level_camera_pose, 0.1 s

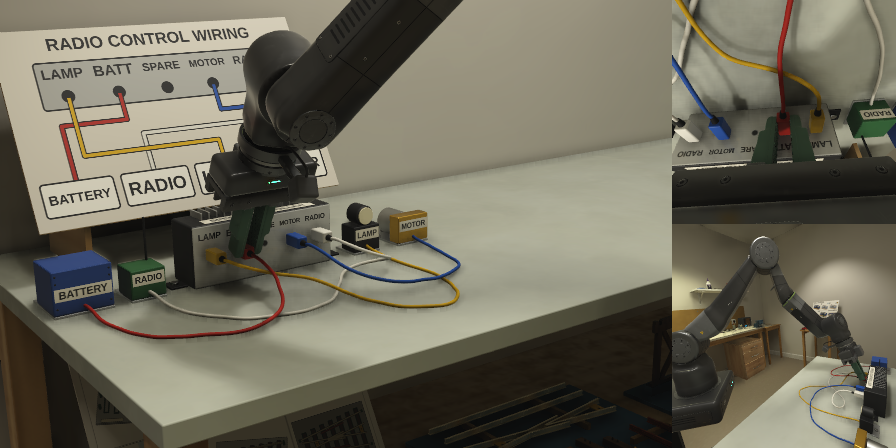R -111 304 1091, -26 89 38, -83 0 -56, 13. Camera 355, -1 25 97, 100 2 0
R472576523474589538417500444013

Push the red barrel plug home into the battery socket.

R472576523475589538417500444030
